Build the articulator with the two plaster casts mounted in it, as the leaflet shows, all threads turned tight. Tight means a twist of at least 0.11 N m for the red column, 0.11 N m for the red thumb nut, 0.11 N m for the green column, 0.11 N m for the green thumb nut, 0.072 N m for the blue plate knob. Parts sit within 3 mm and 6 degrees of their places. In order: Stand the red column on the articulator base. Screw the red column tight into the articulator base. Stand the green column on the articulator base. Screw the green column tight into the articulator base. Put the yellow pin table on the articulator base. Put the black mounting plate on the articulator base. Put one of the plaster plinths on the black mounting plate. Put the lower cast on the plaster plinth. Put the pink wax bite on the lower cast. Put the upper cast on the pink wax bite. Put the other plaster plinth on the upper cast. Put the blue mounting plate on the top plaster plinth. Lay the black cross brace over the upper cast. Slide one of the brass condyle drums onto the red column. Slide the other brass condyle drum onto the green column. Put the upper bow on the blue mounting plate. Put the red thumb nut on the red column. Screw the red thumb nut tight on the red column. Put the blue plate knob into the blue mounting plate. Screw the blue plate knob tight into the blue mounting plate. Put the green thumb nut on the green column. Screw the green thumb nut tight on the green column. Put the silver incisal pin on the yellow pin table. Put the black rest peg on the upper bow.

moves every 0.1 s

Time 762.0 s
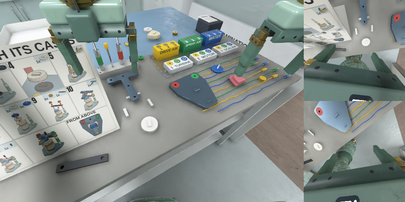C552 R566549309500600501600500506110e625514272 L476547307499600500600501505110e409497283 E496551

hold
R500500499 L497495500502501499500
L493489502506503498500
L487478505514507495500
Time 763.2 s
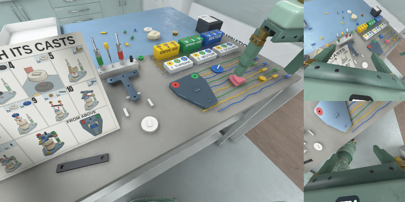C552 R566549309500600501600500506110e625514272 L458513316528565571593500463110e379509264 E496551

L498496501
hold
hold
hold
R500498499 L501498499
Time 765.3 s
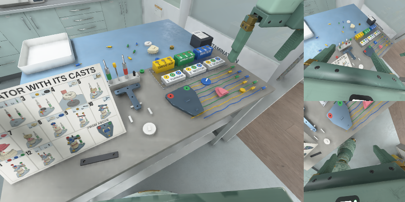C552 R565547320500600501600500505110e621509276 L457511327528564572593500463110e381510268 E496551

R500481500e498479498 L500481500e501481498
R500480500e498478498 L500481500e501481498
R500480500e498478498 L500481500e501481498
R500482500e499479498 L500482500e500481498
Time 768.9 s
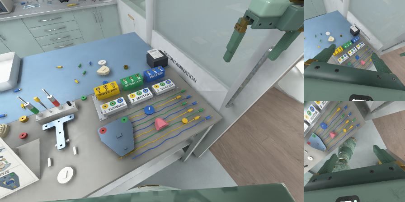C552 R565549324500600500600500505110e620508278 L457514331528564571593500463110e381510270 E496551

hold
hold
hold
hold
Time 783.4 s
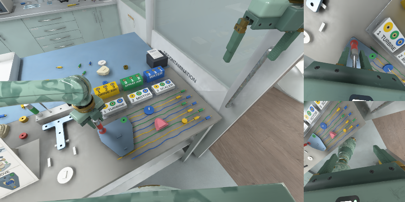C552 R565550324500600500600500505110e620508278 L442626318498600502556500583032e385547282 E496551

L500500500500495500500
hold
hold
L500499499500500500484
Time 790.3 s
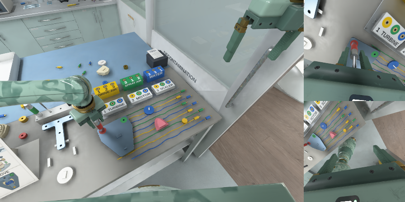C552 R565549324500600500600500506110e619508278 L442626318498600502562500578032e385547283 E496551

L500499500500480500500
hold
hold
L500499500501501500484
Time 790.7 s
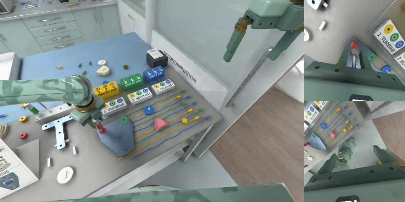C552 R565549324500600500600500505110e619508278 L442626318498600501554500584032e385547283 E496551

hold
L500500499500500500500
hold
L500500500500504500500
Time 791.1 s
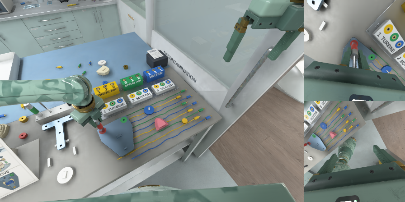C552 R565549324500600500600500505110e620508278 L442626318497600502555500583022e385546283 E496551

L500500500500523500493
L500500500500543500500
L500500500500553500500
L500500500499554500500
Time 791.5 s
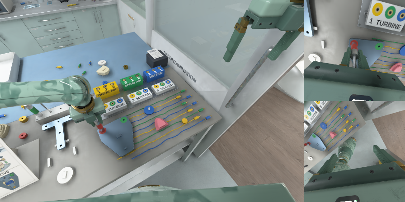C552 R565549324500600500600500505110e619508278 L443626318499600503594500533022e384548282 E496551

L500500500499553500500
L500500500500555500500
L500500500500555501500
L500500499500554501500
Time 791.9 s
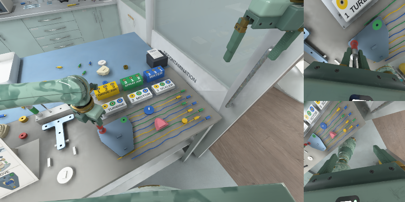C552 R565549324500600500600500505110e619508278 L443626318501600502588500453022e384550281 E496551

L500500499500555501500
L500500499500555501500
L500500499500553501500
L500500499500554501500
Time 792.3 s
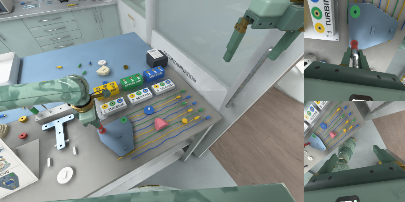C552 R565549324500600500600500505110e620508278 L443626318502600501525500403022e383552280 E496551

L500500499500555501500
L500500499500555500500
L500500499500554500500
L500500499500555500500
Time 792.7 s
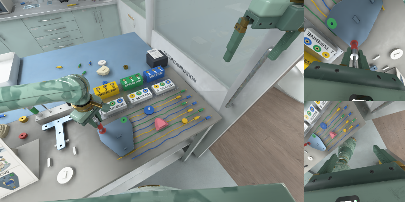C552 R565549324500600500600500505110e619508278 L443626318502600499445500417022e384554279 E496551

L500500499500554500500
L500500499500554500500
L500500499500555501500e502501502
L500500499500555501500
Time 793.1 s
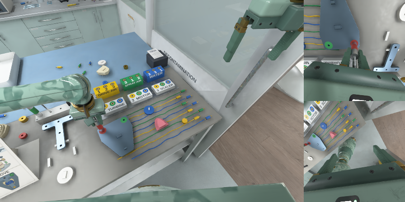C552 R565549324500600500600500505110e620507278 L443626318500600498401500485022e384555280 E496551

L500500499500555500500
L500500499500554500500
L500500499500554501500
L500500499500555501500
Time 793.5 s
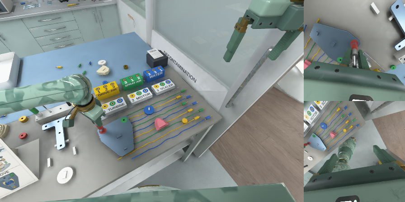C552 R565549324500600500600500505110e620507278 L443626318498600499422499563022e385557279 E496551

L500500500500555501500
L500500500500551500500
L500500499500531500500
L500500499500510500500
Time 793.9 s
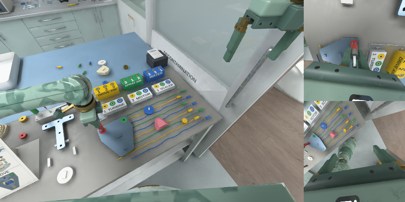C552 R565549324500600500600500505110e620507278 L442626318498600500470499596022e385559279 E496551

hold
hold
L500500499500500500511
hold
hold
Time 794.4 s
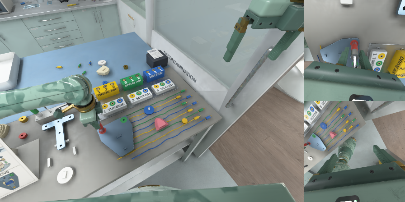C552 R565549324500600500600500505110e619507278 L442626318498600500471500596033e384559279 E496551

L500500500
L500500500500496500500
L500500500500477500500
L500499500500456500500
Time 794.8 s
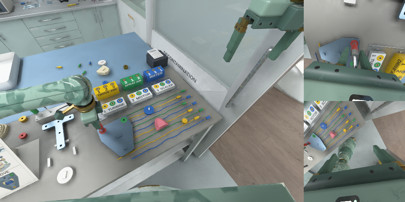C552 R565549324500600500600500505110e619507278 L442626318498600499457500590033e385559279 E496551

L500499500500447500500
L500499500500447500500
L500500499500446500500
L500500499500445500500
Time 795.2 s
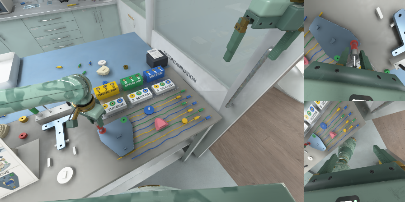C552 R565549324500600500600500505110e619507278 L442626318499600498405500530033e384557279 E496551

L501499500500445500500
L500499500500445500500
L500500500501446500500e499493501
L500500500501446500500
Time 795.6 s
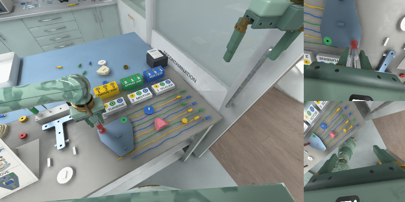C552 R565549324500600500600500505110e619507278 L443626318501600499414500449033e384555280 E496551

L501499499500447500500
L501499500500447500500
L500499500500446500500
L500500500500445500500
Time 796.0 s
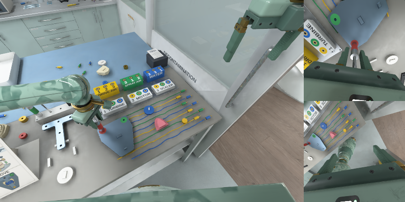C552 R565549324500600500600500505110e619508278 L443626318502600500479500402033e384553280 E496551

L500500500500445499500
L500499500500446499500
L500499500500447500500
L500500500500446500500
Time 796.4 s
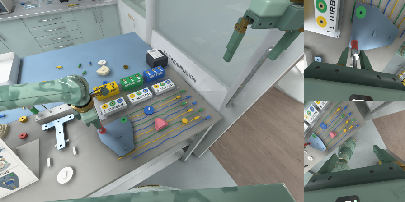C552 R565549324500600500600500505110e620508278 L443626318502600501558500418033e384552280 E496551

L500500500500445500500
L500499500500445500500
L500499499501445500500
L500500499501445499500
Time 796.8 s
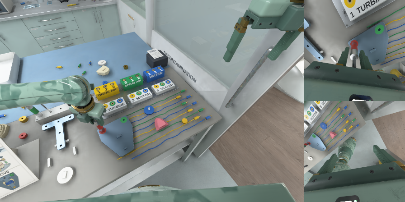C552 R565549324500600500600500505110e619508278 L443626318500600503599501489033e384550281 E496551

L499500500500446499500
L499500500500445500500e502492504
L500499500500446500500
L500499499500450499500
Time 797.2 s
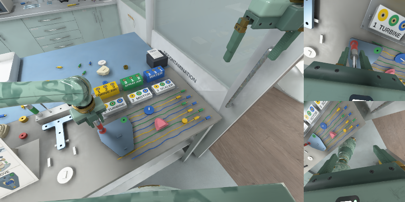C552 R565549324500600500600500505110e620508278 L442626318498600502576500566033e385548282 E496551

L500500499500469500500
L500500499500490500500
hold
L500499500
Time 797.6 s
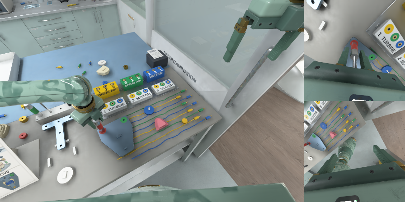C552 R565549324500600500600500505110e620508278 L442626318498600501554500584033e385547283 E496551

L500499500500500500484
hold
hold
hold
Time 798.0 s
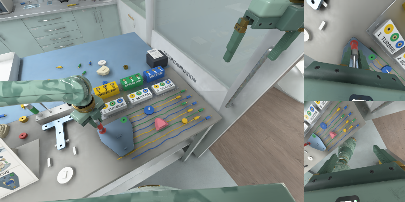C552 R565549324500600500600500505110e620508278 L442626318498600501554500584021e385547283 E496551

L500500500500504500493
L500500500500523500504
L500500500500544500500
L500500500500553500500
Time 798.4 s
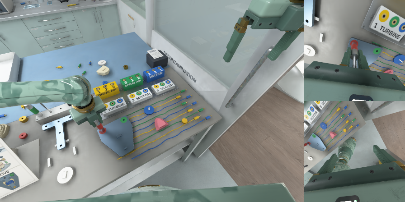C552 R565549324500600500600500505110e620508278 L443626318499600502586500551021e385548282 E496551

L500500500500554500500
L500500500500553501500
L500500500500554501500
L500500500500555500500
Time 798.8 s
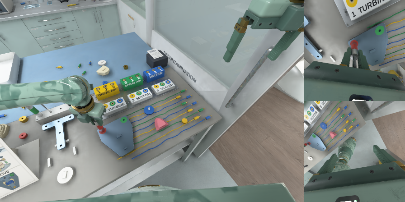C552 R565549324500600500600500505110e620508278 L443626318501600502596500472021e384550281 E496551

L500500499500555500500
L500500499500555501500
L500500499500554501500
L500500499500554501500
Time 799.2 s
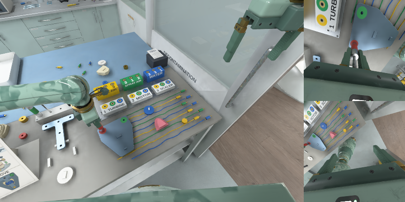C552 R565549324500600500600500505110e620508278 L443626318502600501543500410021e383552280 E496551

L500500499500554501500
L500500499500554500500
L500500499500555500500
L500500499500554500500
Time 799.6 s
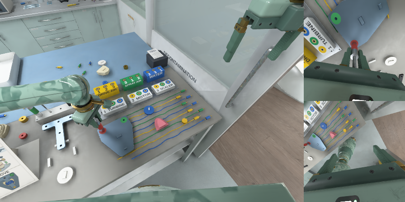C552 R565549324500600500600500505110e620508278 L443626318502600499462500407021e384554279 E496551

L500500499500554500500e502501502
L500500499500554501500
L500500499500554501500
L500500499500554500500
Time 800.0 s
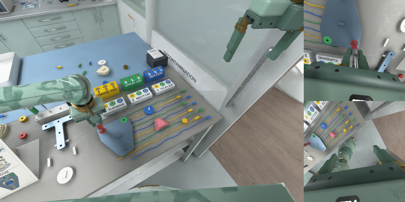C552 R565549324500600500600500505110e620507278 L443626318500600498407500464021e384555280 E496551

L500500499500554500500
L500500499500555500500
L500500499500554500500
L500500499500554501500
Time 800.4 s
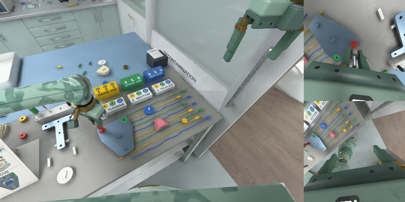C552 R565549324500600500600500505110e620507278 L443626318499600499411500546021e384557279 E496551

L500500499500554501500
L500500500500554501500
L500500500500550501500
L500500499500531500500
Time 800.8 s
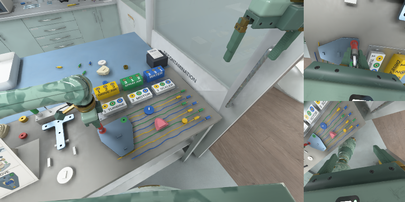C552 R565549324500600500600500505110e620507278 L442626318498600500467499594021e385559279 E496551

L500500499500511500500
hold
hold
L500500499500500500511
hold
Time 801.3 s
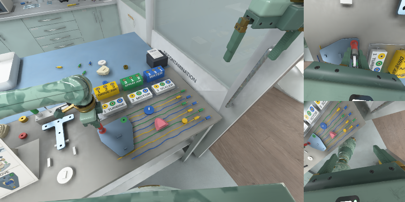C552 R565549324500600500600500505110e619507278 L442626318498600500471500596029e385559279 E496551

hold
hold
L500500500500486500500
L500500500500463500500
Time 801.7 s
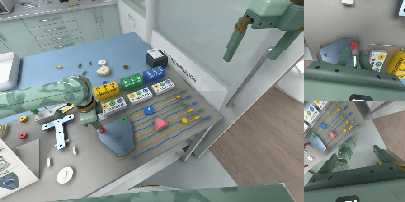C552 R565549324500600500600500505110e620507278 L442627318498600500463500593032e385559279 E496551

L500499500500447500500
L500499500501443500500
L500500500501442500500
L500499499500442500500e500492502
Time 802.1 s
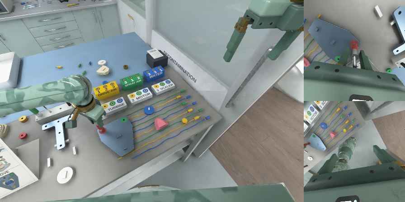C552 R565549324500600500600500505110e619507278 L443627318499600499406499534032e385557279 E496551

L500499500500443500500
L500500500500442500500
L501500499500442500500
L501499500500442500500
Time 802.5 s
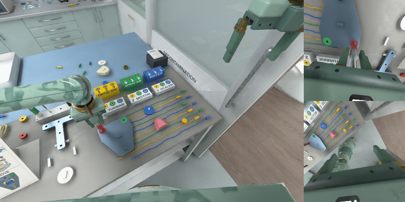C552 R565550324500600500600500506110e620508278 L443627318500600498414499450032e384555280 E496551

L500499500501441500500
L500500500501443500500
L500499500500442499500
L500499500500442499500
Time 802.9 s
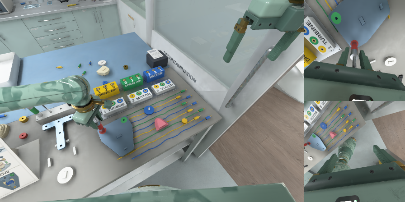C552 R565550324500600500600500505110e620508278 L443627318502600500485500401032e384553280 E496551

L500500500500442500500
L500500500500442500500
L500499500500442500500
L500499500500441500500
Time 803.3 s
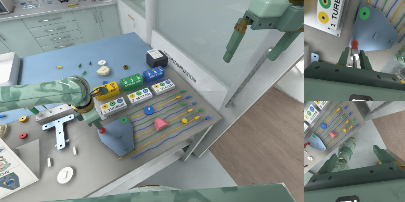C552 R565550324500600500600500505110e620508278 L443627318501600502567500426032e384552280 E496551

L500500499500442499500e501493503
L500500499501442499500
L500499500500441500500
L500499500500441500500
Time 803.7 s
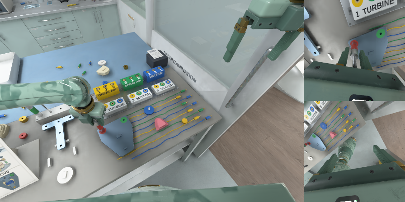C552 R565549324500600500600500505110e620508278 L443627318500600502600500505032e384549281 E496551

L500500500500442500500
L500500499500442499500
L500499500501455499500
L500499500501480500500
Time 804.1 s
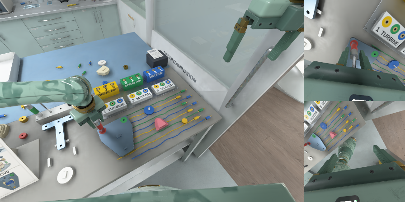C552 R565549324500600500600500505110e620508278 L443627318498600502565499576032e385548282 E496551

L500500499500495500500
hold
hold
hold
L500499500500500500484
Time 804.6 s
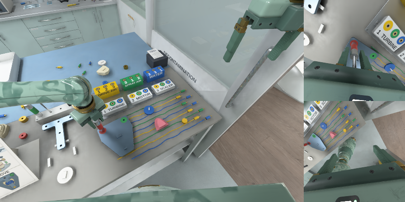C552 R565549324500600500600500505110e620508278 L443627318498600502561499579032e385548283 E496551

hold
hold
L500500500
L500500500500504500500
